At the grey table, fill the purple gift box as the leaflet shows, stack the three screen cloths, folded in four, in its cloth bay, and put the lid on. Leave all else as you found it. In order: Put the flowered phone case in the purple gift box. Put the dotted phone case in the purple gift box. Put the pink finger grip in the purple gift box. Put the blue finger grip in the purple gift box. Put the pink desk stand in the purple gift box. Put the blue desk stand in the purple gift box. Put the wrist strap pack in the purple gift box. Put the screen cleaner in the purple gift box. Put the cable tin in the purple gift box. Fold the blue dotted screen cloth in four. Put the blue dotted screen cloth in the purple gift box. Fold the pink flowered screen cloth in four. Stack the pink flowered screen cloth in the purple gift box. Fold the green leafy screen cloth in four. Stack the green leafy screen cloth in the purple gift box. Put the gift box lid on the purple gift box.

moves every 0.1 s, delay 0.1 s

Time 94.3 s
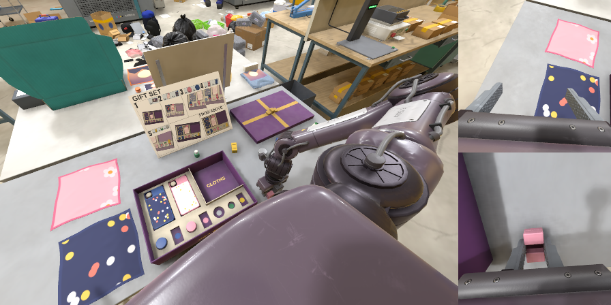C553 R536674327500600500587500549030e591554321 L359618235458577548575500566110e445626202 E459553

R500477499
R500468499
R500463498
R497462497
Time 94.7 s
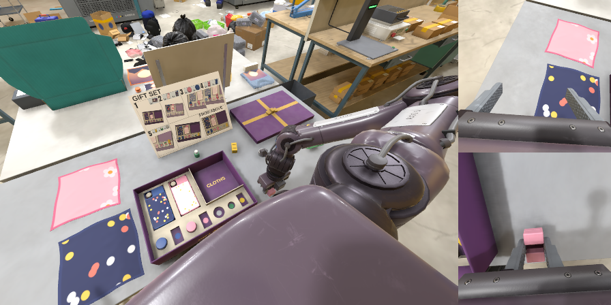C553 R536665327500600500587500549030e596552315 L359618235458577548575500566110e445626202 E459553

R492465495
R481476490
R469488485
R463496481
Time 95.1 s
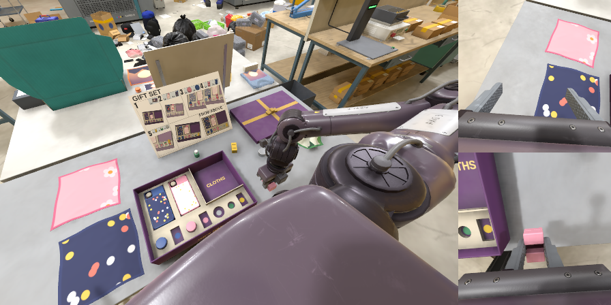C553 R531651325500600500587500549030e597551313 L359618235458577548575500566110e445626203 E459553

R461499479
R461499479
R460499479
R461499478
